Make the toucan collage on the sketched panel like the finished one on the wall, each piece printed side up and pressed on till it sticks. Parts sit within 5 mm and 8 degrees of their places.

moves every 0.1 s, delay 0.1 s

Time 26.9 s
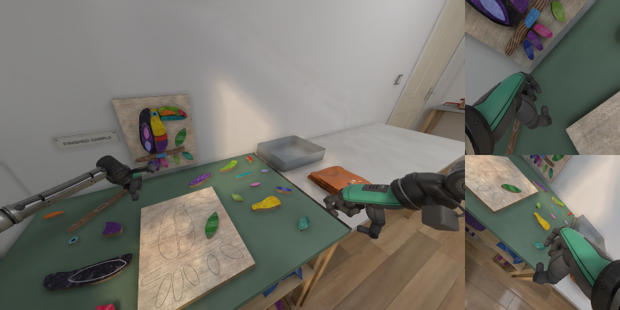C529 R571585316499600500440500580025t516520606i517575608m506543574r490540566l479539560e628546224 L403612375493600498530500405019t516477606i517430607m506456574r490460566l479461560e388557270

L446501485502461499500
L453501483502464499500
L461502483502470499500
L470502485501476499500e499497499
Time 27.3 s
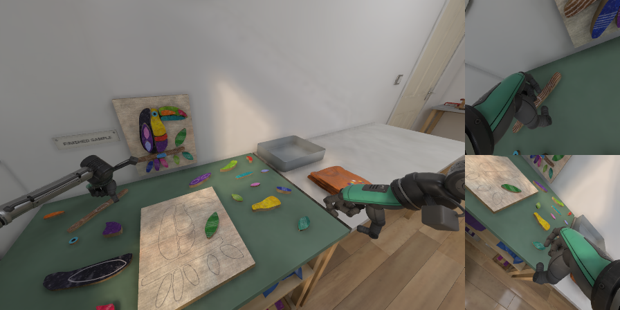C529 R571585316500600500440500580025t516520606i517575608m506543574r490540566l479539560e628546224 L381612370499600498577500436019t516477606i517430607m506456574r490460566l479461560e387557269

L480501489501484500500
L491499495500492500500
hold
hold
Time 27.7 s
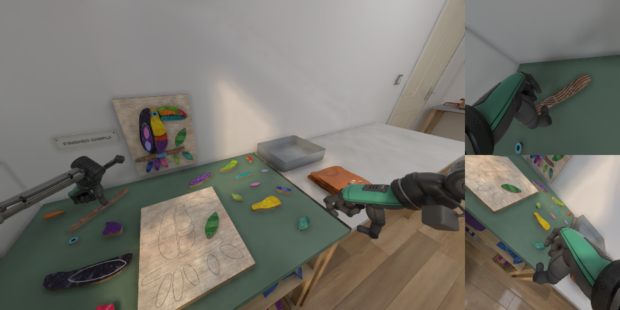C529 R571585316500600500440500580025t516520606i517575608m506543574r490540566l479539560e628546224 L369613365500600500593500463019t516477606i517430607m506456574r490460566l479461560e387556269

L501500500
hold
L500501500
L500509501500499501500
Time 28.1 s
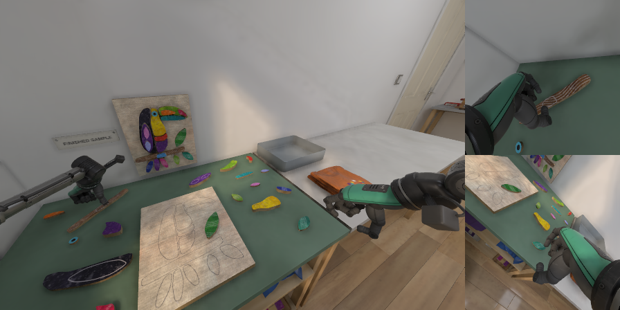C529 R571585316500600500440500580025t516520606i517575608m506543574r490540566l479539560e628546224 L369613365501600500593500463019t516477606i517430607m506456574r490460566l479461560e387556269

L500518501500497501500
L500520501
L500517500
L499512500
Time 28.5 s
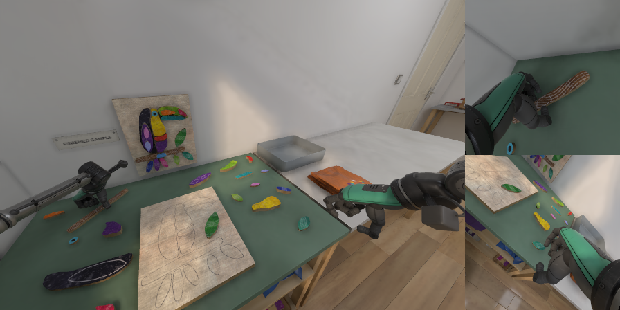C529 R571585316500600500440500580025t516520606i517575608m506543574r490540566l479539560e628546224 L369619365500600500594500465019t516477606i517430607m506456574r490460566l479461560e389558271

L500509500
hold
Li500499501
hold
hold
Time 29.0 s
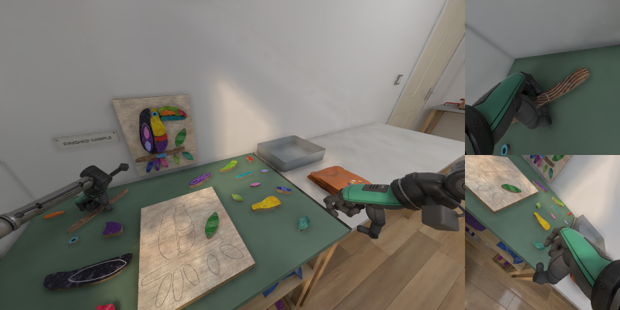C529 R571585316499600500440500580025t516520606i517575608m506543574r490540566l479539560e628546225 L369622365500600500594500465019t516477606i517430607m506456574r490460566l479461560e390560271

Lt501495500i500505501
L500502500500500500500t501489500i501510501
Lt501489500i501511501
Lt500492500i500505500
Lt500503499i500501499m500500499r500500499l500500499
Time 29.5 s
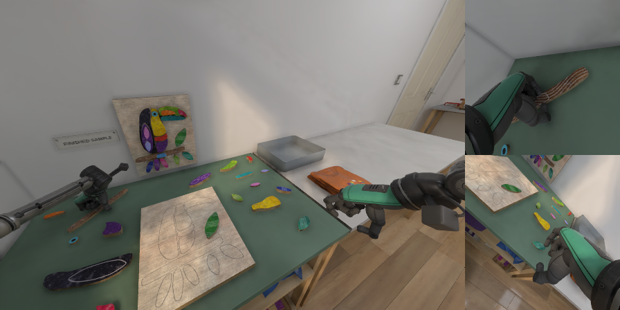C529 R571585316499600500440500580025t516520606i517575608m506543574r490540566l479539560e628546225 L369622366499600501594501466010t517471607i517435608m506456574r490460566l479461560e389560271

Lt500501498i501503498m500500497r500500497l500500497
hold
Lt501498499i501504499m500500497r500500497l501500497
Lm500500497r500500497l501499497
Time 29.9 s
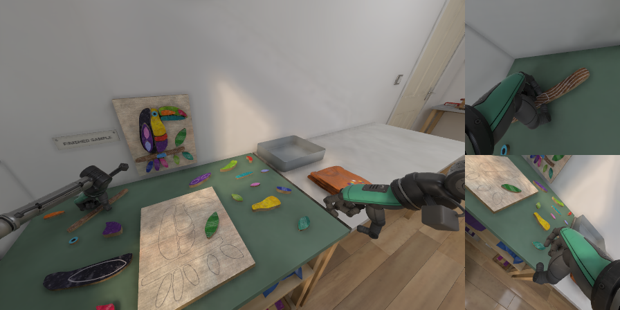C529 R571585316500600500440500580025t516520606i517575608m506543574r490540566l479539560e628546225 L369622365500600501594501466011t517472606i518436607m506456572r490460564l479461557e390560271

hold
L501498499t500498499i500505499m500500497r500500497l500500498
L501491499m500500497l500500498
L506484501500502500500
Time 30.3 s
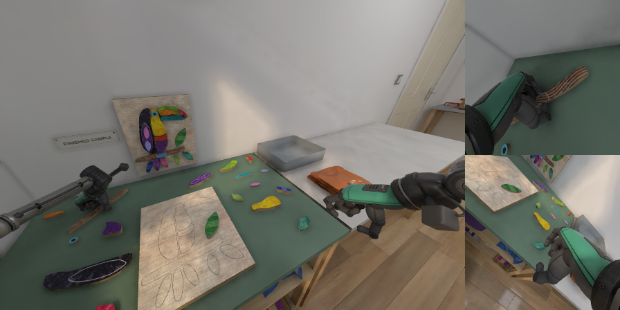C529 R571585316500600500440500580025t516520606i517575608m506543574r490540566l479539560e628546224 L369622365500600500594500465010t518471606i518436608m506456568r490460560l479460554e389560271

L518481502500506500500m500500497r500499498l500499499
L533484501500511500500
L548488501500516500500
L557491500499519500500m500499499r500499499l500499499e496496496
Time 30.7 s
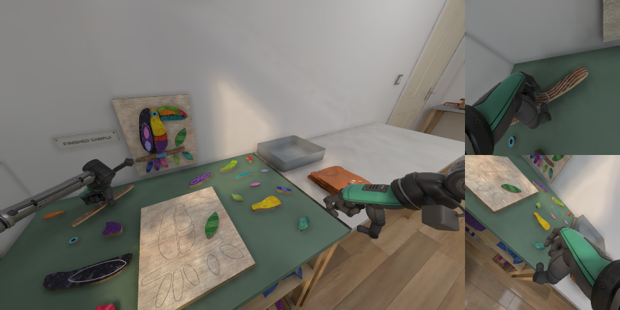C529 R571585316499600500440500580025t516520606i517575608m506543574r490540566l479539560e628546224 L379615366499600501589501455010t518471606i518436608m506456565r490459558l479459553e388558269

L562492497499521499500e497496498
L563493494499522499500e498498497
L564493490500522499500e499500498
L563493487500522499500e499500499
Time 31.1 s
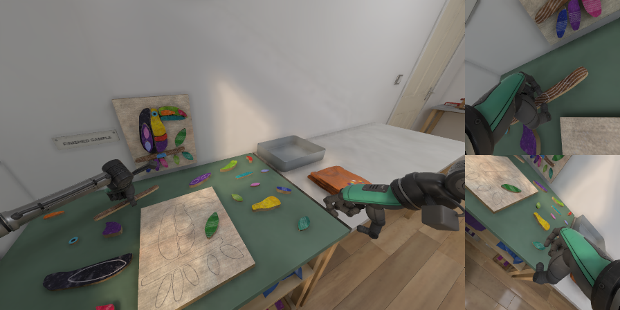C529 R571585316500600500440500580025t516520606i517575608m506543574r490540566l479539560e628546224 L404612364499600500572501430010t518471606i518436608m506455564r490459557l478458552e386557268

L562494484499522499500e500501500
L561493482499523499500e500501500
L560492478500523499500e501500501
L558493474500523500500
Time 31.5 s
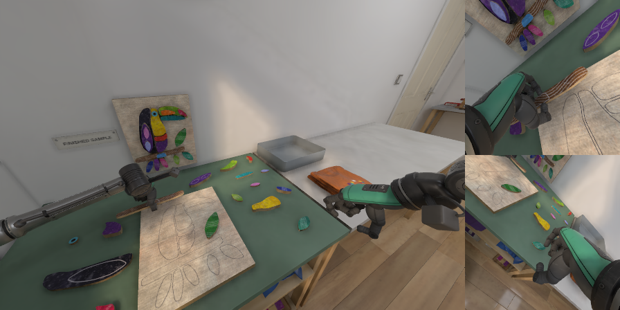C529 R571585316500600500440500580025t516520606i517575608m506543574r490540566l479539560e628546224 L430609356499600500546500411010t518471606i518436608m506455564r490459557l478458552e386557268

L555493471500523500500
L550494470499521499500
L544494472499519499500
L535493476499515499500
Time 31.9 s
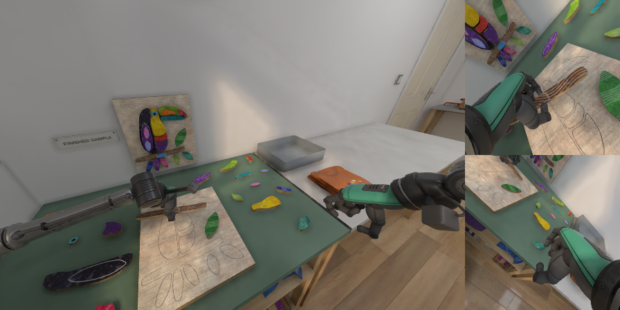C529 R571585316500600500440500580025t516520606i517575608m506543574r490540566l479539560e628546224 L452606344499600501516501401010t518471606i518436608m506455564r490459557l478458552e387558268

L525492481499511499500
L514492488500507500500
L506496495500504500500
hold
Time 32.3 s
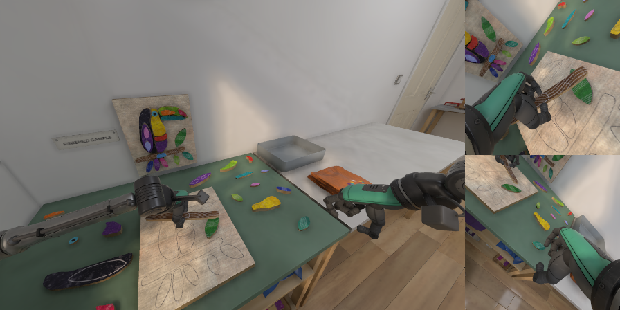C529 R571585316500600500440500580025t516520606i517575608m506543574r490540566l479539560e628546224 L461603337499600501502501400010t518471606i518436608m506455564r490459557l478458552e387558269

hold
hold
B500498503
B500491510
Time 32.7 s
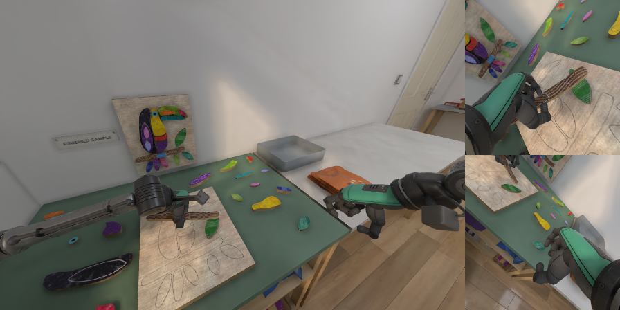C529 R571585316500600500440500580025t516520606i517575608m506543574r490540566l479539560e628546224 L462603337500600500501500400010t518471606i518436608m506455564r490459557l478458552e387558269

B499480521
B499470533
Lt499499499r499499500 B499461543
B500453552
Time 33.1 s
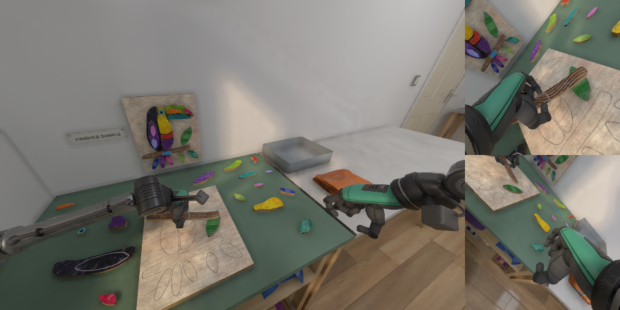C529 R571585316500600500440500580025t516520606i517575608m506543574r490540566l479539560e627546223 L462603337500600500501500400010t518471606i518436608m506455564r490459557l478458552e387558271

B500447558
B500444563
B500443564
B500443564
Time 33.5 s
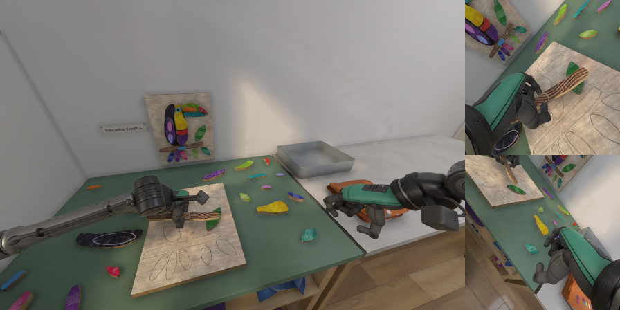C529 R571585316500600500440500580025t516520606i517575608m506543574r490540566l479539560e625546222 L461603337500600500501500400011t517471606i518436608m506455564r490458557l478458552e386558272

B500445561
B500449557
B500455550
B499463542
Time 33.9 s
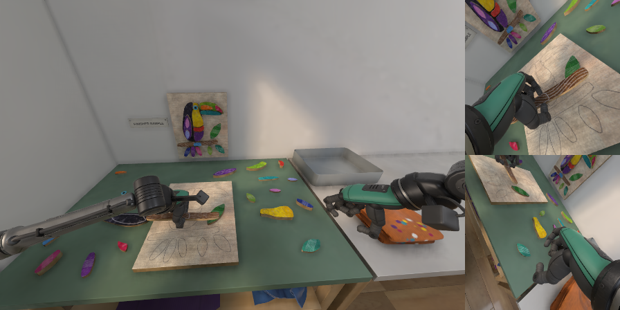C529 R571585316499600500440500580025t516520606i517575608m506543574r490540566l479539560e625546222 L461603338499600500501500400011t517471606i518436608m506455564r490458557l478458552e386558271

B499472532
B499482520
B500492509
L498500500
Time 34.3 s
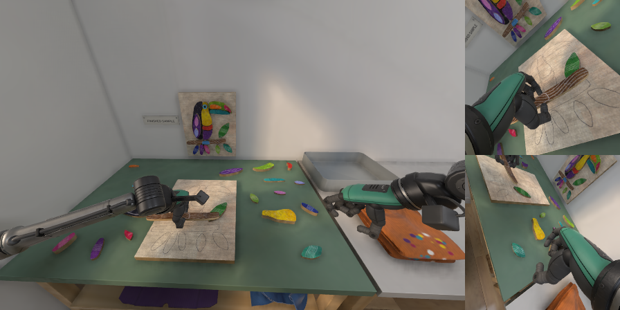C529 R571585316499600500440500580025t516520606i517575608m506543574r490540566l479539560e627546225 L461603337499600500501500400011t517471606i518436608m506455564r490458557l478458552e387558269

hold
hold
hold
hold
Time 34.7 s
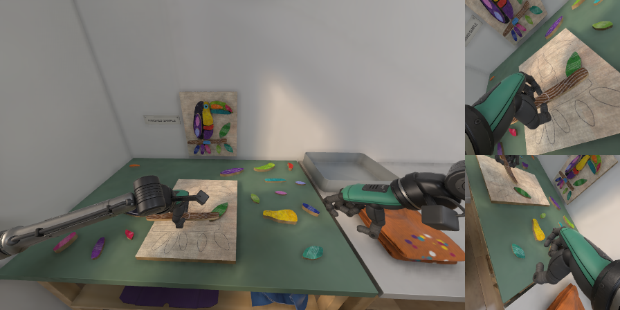C529 R571585316500600500440500580025t516520606i517575608m506543574r490540566l479539560e628546224 L462603337500600500501500400011t517471606i518436608m506455564r490458557l478458552e388558269

L500508501
L499517502
L500523501
L500522501
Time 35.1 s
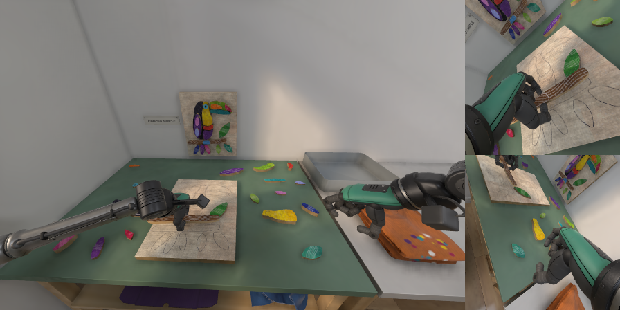C529 R571585316500600500440500580025t516520606i517575608m506543574r490540566l479539560e628546224 L461607338499600500501500400011t517471606i518436608m506455564r490458557l478458552e387560269

L500520500
L500516500
L500512500
L500507500
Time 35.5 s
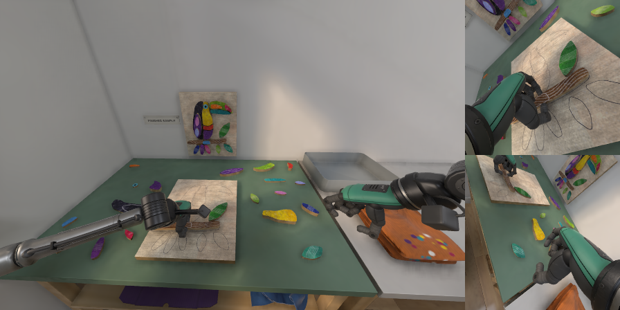C529 R571585316499600500440500580025t516520606i517575608m506543574r490540566l479539560e628546224 L461616338500600500501500400011t517471606i518436608m506455564r490458557l478458552e388563268

L500503500
hold
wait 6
Lt499499500i500503499
Lt500499500i500501500
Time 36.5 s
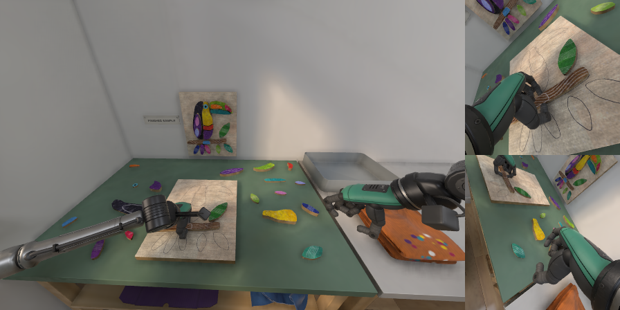C529 R571585316500600500440500580025t516520606i517575608m506543574r490540566l479539560e628546224 L461617338500600500501500400011t517471606i518436608m506455564r490458557l478458552e388563268

Lt500501500i500499500
Lt500502500i500498500
Lt500503500i500497500
Lt500503500i500497500
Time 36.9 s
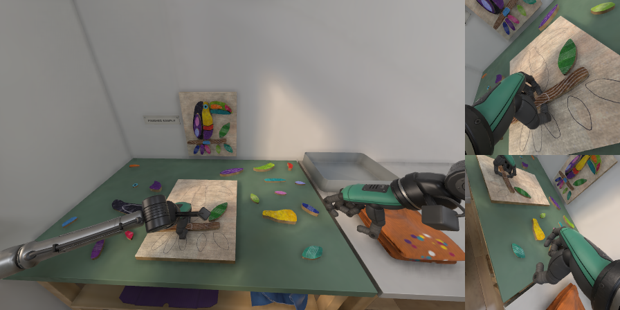C529 R571585316500600500440500580025t516520606i517575608m506543574r490540566l479539560e628546224 L461617338500600500501500400012t517472607i518435608m506455564r490458557l478458552e388563268

hold
hold
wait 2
L500495500
L500487500
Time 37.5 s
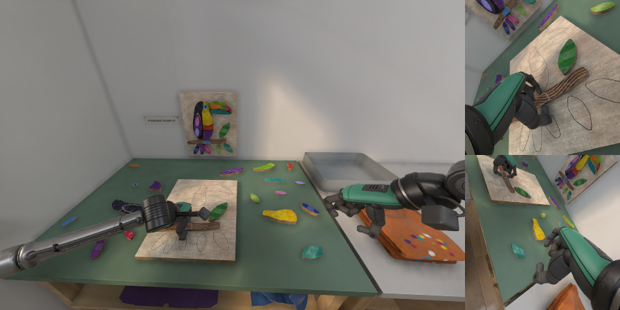C529 R571585316500600500440500580025t516520606i517575608m506543574r490540566l479539560e628546224 L461617338500600500501500400017t517475607i518432608m506455564r490458557l478458552e388563268

L500486494i500499500m500501503r500500502l500501502
L501493484m500500506r500500504l500502504
L501502482m500500506l500500503
L500505489m500500506r500500503l501501504
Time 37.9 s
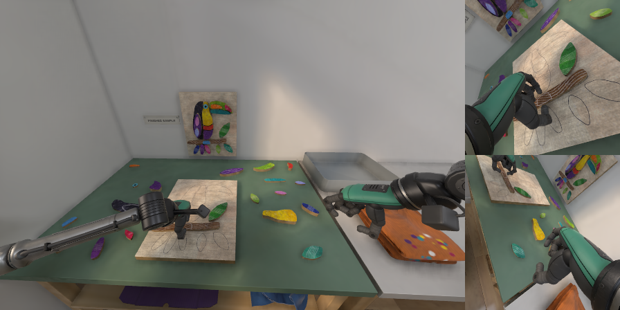C529 R571585316499600500440500580025t516520606i517575608m506543574r490540566l479539560e628546224 L462613335500600500501500400017t517475607i518431608m506456567r490458560l478460554e387562267

L500505497m500501505l501501504
L501504500r500500502
L501503500r500500502
L500503500
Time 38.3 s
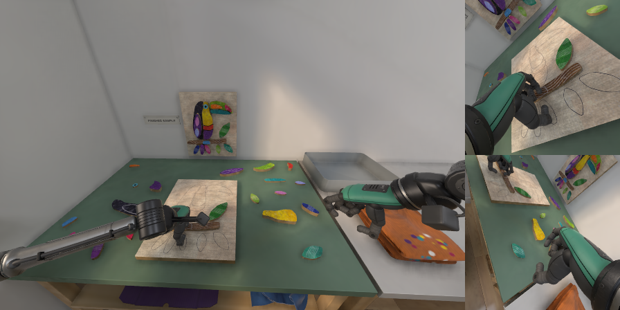C529 R571585316500600500440500580025t516520606i517575608m506543574r490540566l479539560e628546224 L462615333500600500501500400016t517475607i518431608m506457574r490458563l479461559e387563266

L500503500i499500500r500501501
Lr500501501
Li499499501
Lr500501501
hold
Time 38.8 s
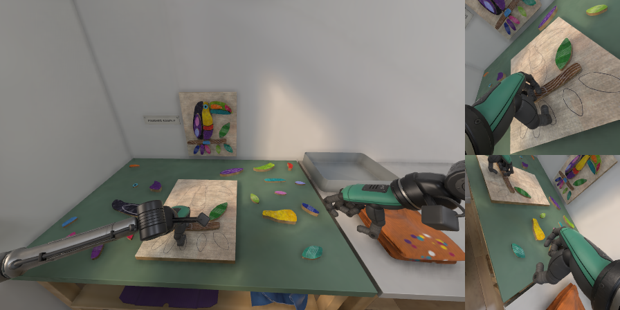C529 R571585316500600500440500580025t516520606i517575608m506543574r490540566l479539560e628546225 L462615333500600501501501400016t517475607i517432607m506457574r490459565l479461559e387563266

L500498499i499498502
L500492499
L492488501
L479487503500499500500e488485490
L464490505500494500500i500500499e484482483
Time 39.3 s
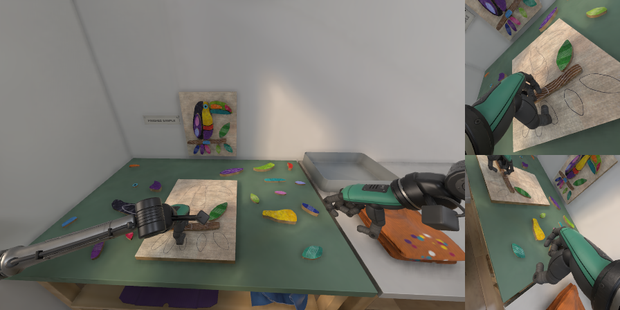C529 R571585316499600500440500580025t516520606i517575608m506543574r490540566l479539560e628546224 L461613333500600500501500400017t517475607i517430609m506457574r490460566l479461559e386562265

L452494506500487500500i500501499
L445497507500481500500
L440499507500477500500
L439500508500476500500
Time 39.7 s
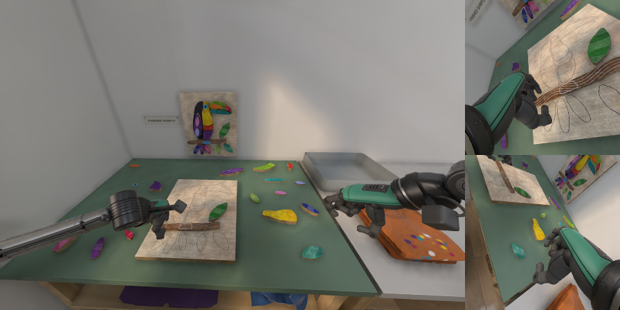C529 R571585316499600500440500580025t516520606i517575608m506543574r490540566l479539560e628546225 L443610335500600500517500402017t517476607i517431608m506457574r490460566l479461559e379555257

L438501508500476500500
L439501508500476501500
L438500508500476501500
L438501507500476501500
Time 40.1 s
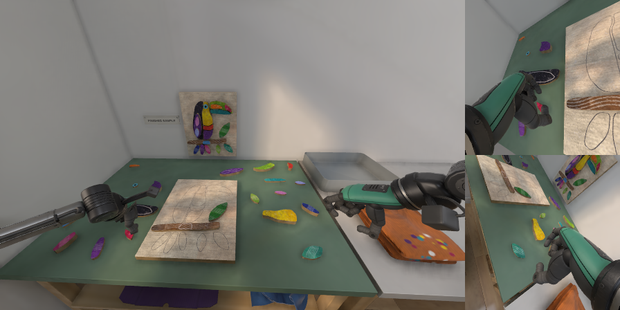C529 R571585316499600500440500580025t516520606i517575608m506543574r490540566l479539560e628546224 L420610339500600500546500411017t517476607i517431608m506457574r490460566l479461559e376551250

L439501508500477500500
L439501508500477501500
L439501508500477501500e501498504
L440501507500478501500
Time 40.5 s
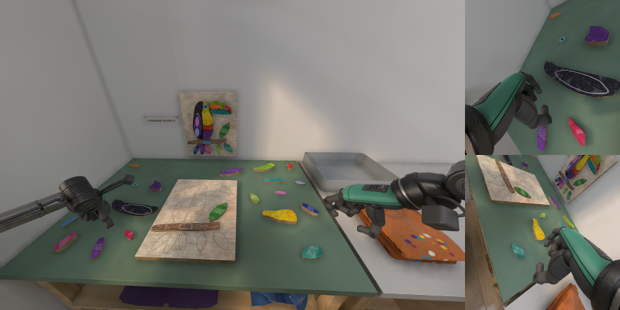C529 R571585316499600500440500580025t516520606i517575608m506543574r490540566l479539560e628546224 L395611342501600500573500432017t517476607i517431608m506457574r490460566l479461559e375550248

L440500508501481501500
L445501507500486501500
L452500506500493501500
L460499505501497501500
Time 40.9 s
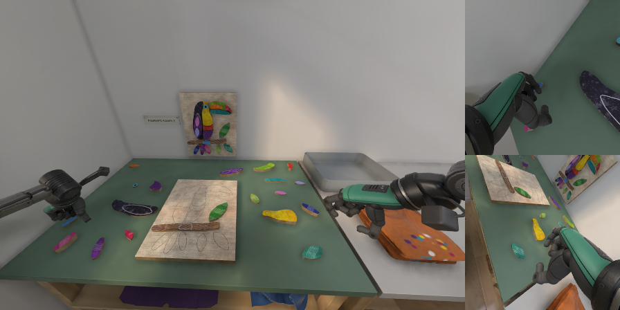C529 R571585316500600500440500580025t516520606i517575608m506543574r490540566l479539560e628546224 L367612346500600500591500458017t517476607i517431608m506457574r490460566l479461559e376550251

L468499504
L479500503
hold
hold
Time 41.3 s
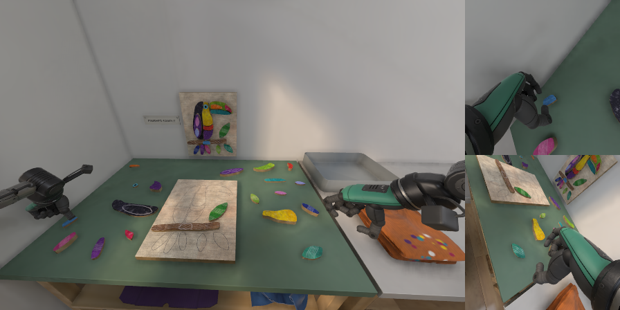C529 R571585316500600500440500580025t516520606i517575608m506543574r490540566l479539560e628546225 L353612348500600500592500460017t517476607i517431608m506457574r490460566l479461559e376551252

L501499500
hold
L499505500
L497516500499501499500
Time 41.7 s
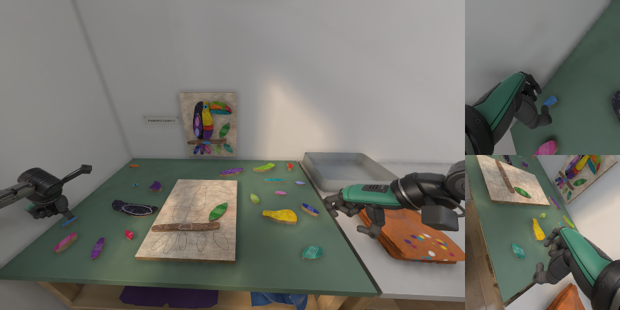C529 R571585316499600500440500580025t516520606i517575608m506543574r490540566l479539560e628546224 L352612348499600500592501460017t517476607i517431608m506457574r490460566l479461559e376551252

L497522500
L498522500
L500517500
L500512500
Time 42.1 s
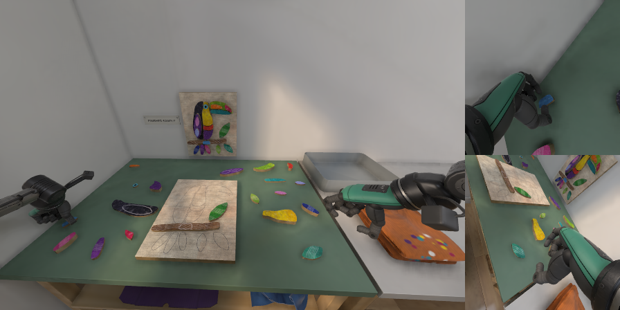C529 R571585316500600500440500580025t516520606i517575608m506543574r490540566l479539560e628546224 L352619348500600499591499459017t517476607i517431608m506457574r490460566l479461559e377553253

L500506500
hold
hold
Lt500495500i500504501
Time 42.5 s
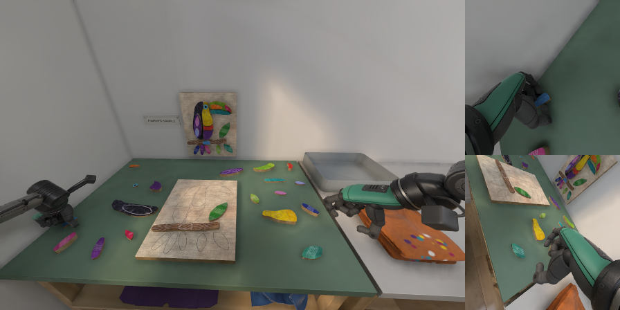C529 R571585316499600500440500580025t516520606i517575608m506543574r490540566l479539560e628546225 L351622348500600500591500460017t517476607i517431607m506457574r490460566l479461559e378554254

hold
Li500505501
Li500505500
Lt500498500i501505500
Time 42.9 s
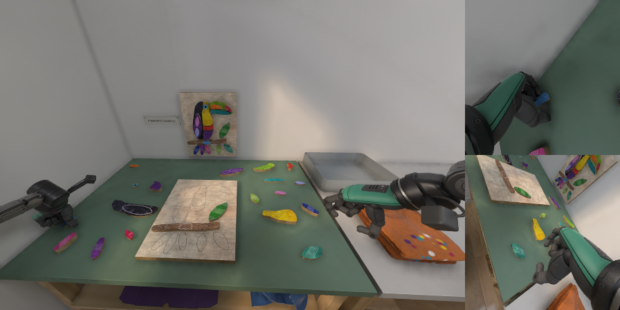C529 R571585316499600500440500580025t516520606i517575608m506543574r490540566l479539560e628546225 L351622348500600500591500460010t517471607i518435608m506457574r490460566l479461559e378554254

Li500505500
Lt500501499i500501500
Lt500499498i500502498m500500498r500500498l500500499
Lt500498498m500500497r500500497l501500497
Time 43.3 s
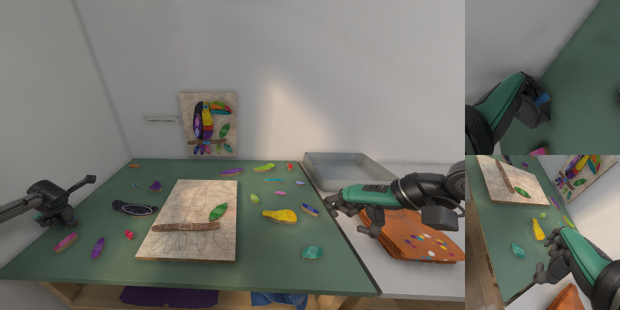C529 R571585316499600500440500580025t516520606i517575608m506543574r490540566l479539560e628546225 L351622348500600500591500460009t517471606i518438608m506457574r490460566l479461559e378554254

Lt501496499i501503499m500500497
Lm500500497r500500497l501499497
Lm500500497r500500497
L500497500i500504499m500500497l500500498
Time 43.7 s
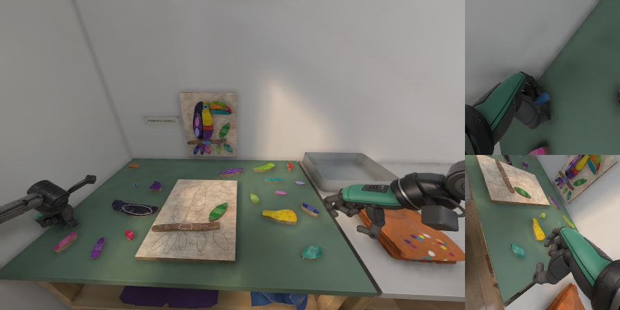C529 R571585316499600500440500580025t516520606i517575608m506543574r490540566l479539560e628546225 L351622348500600500591500460007t518469606i518438607m506457570r490460562l479460556e378554254

L500490500m500500497r500499497l500500498
L507485500500501500500
L520484498500502500500m500499498l500499498
L535487497500506500500
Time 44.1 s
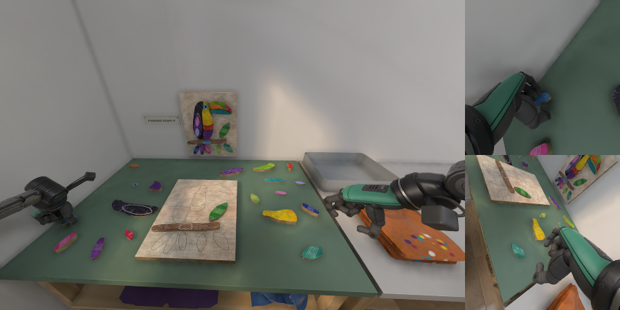C529 R571585316500600500440500580025t516520606i517575608m506543574r490540566l479539560e628546224 L353619348500600500591500459007t518469606i518438608m506457567r490459559l479460554e377553253

L547490496500513500500t499498499m500499498r500499499l500499499
L554492495500520500500
L559493495500524499500
L562494495499526499500
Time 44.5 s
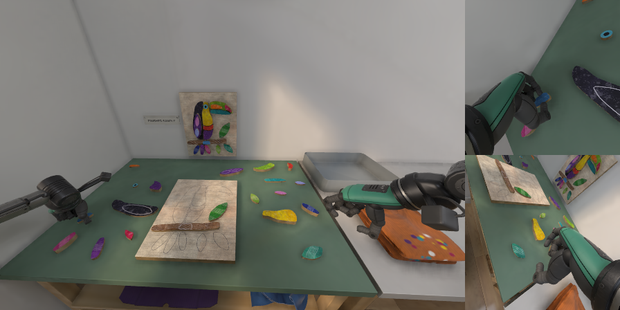C529 R571585316499600500440500580025t516520606i517575608m506543574r490540566l479539560e628546224 L370615346499600500583501444007t518469606i518438608m506455565r490458558l478459552e375551249

L562495495499526499500e498494496
L562496495500525499500e499495499
L562495495500525499500
L562495495500525499500
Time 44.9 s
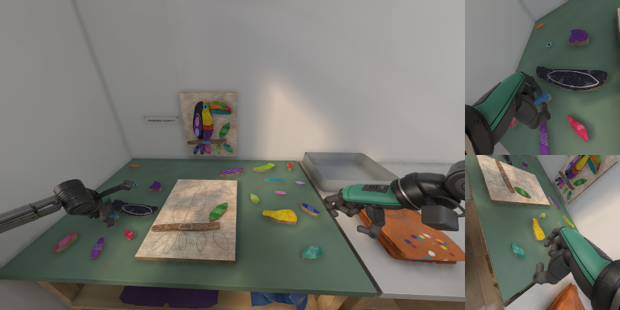C529 R571585316500600500440500580025t516520606i517575608m506543574r490540566l479539560e628546224 L399612344500600500554500416007t518469606i518438608m506455564r490458558l478459552e374548247

L562495495500525499500
L562496495500525499500
L562496496499524499500
L561495496500523499500
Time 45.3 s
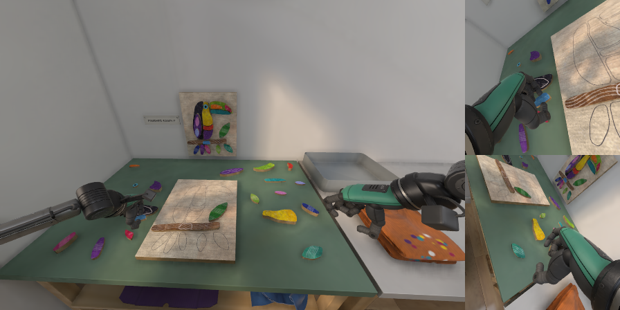C529 R571585316500600500440500580025t516520606i517575608m506543574r490540566l479539560e628546225 L422610342500600500525500403007t518469606i518438608m506455564r490458558l478459552e376550250

L559494496500520499500
L555495495500515500500e513510524
L549496496500508500500e515510526
L541496496
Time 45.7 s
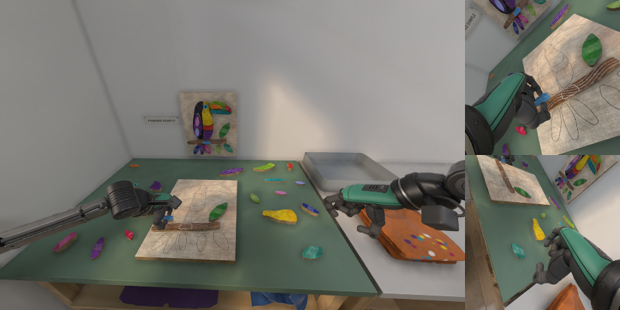C529 R571585316500600500440500580025t516520606i517575608m506543574r490540566l479539560e628546224 L449608339499600500495500400007t518469606i518438608m506455564r490458558l478459552e380555259

L532497497500501499500
L521498498
L509499499
hold
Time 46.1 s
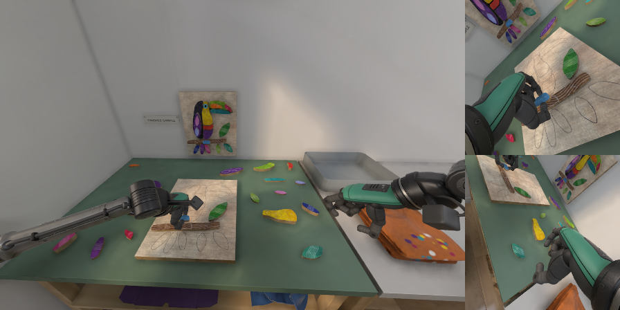C529 R571584316499600500440500580025t516520606i517575608m506543574r490540566l479539560e628546224 L461607338500600500494500400007t518469606i518438608m506455564r490458558l478459552e386559266

hold
L499508500
L499515500
L499517500500499501500
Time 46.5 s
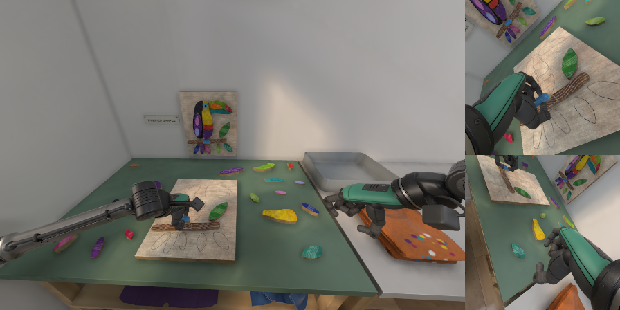C529 R571584316500600500440500580025t516520606i517575608m506543574r490540566l479539560e628546224 L461609338500600500494500400007t518469606i518438608m506455564r490458558l478459552e386559267

L500514500
L501511500500500500500
L500508500
L500504500
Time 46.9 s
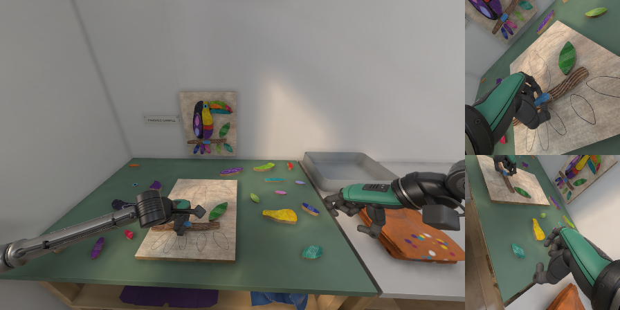C529 R571584316500600500440500580025t516520606i517575608m506543574r490540566l479539560e628546224 L461614338500600500495500400007t518469606i518438608m506455564r490458558l478459552e387562266

hold
hold
Lt500499499i500503499
Lt501500500i500501500
Lt500501500i500499500
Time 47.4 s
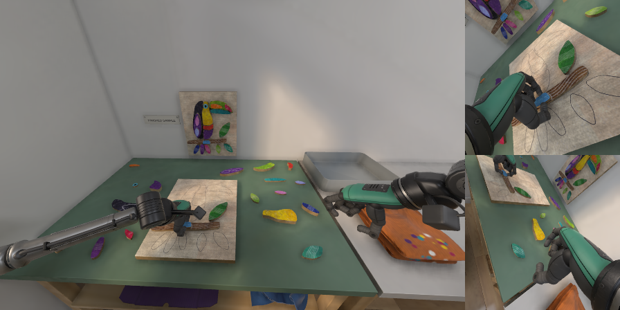C529 R571584316499600500440500580025t516520606i517575608m506543574r490540566l479539560e628546224 L461615338500600500494500400008t518469606i518438607m506455564r490458558l478459552e387562266

Lt500502500i500498500
Lt500503501i500497500
Lt500504501i500497500
Lt499502499i499497500
